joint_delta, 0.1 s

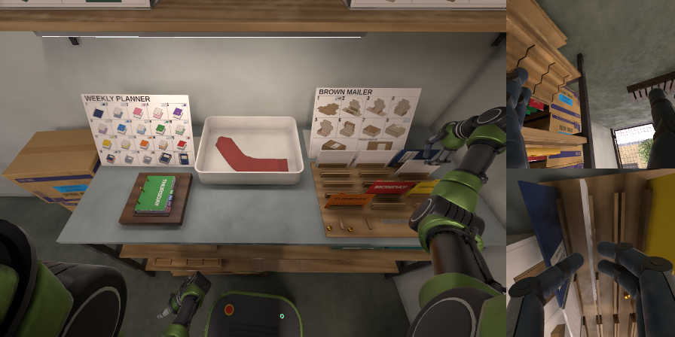R joints 37 52 58 26 -80 140, 672 -610 926, 0 0 -100, -100 -10 0, 14, tips 0 -16 145, 12 15 146, -12 15 147. L joints 2 -22 69 -42 -88 -1, 159 365 461, 9 49 -87, -89 43 16, 126, tips 0 75 145, 12 -74 147, -12 -74 147. Torso joints 524. Base. Head 6 53. Camera 107 6 1522, 60 6 -80, 10 -100 0

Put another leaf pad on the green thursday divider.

R500490492502519491492t500504500i500496500m500495500 B500500500 E500500
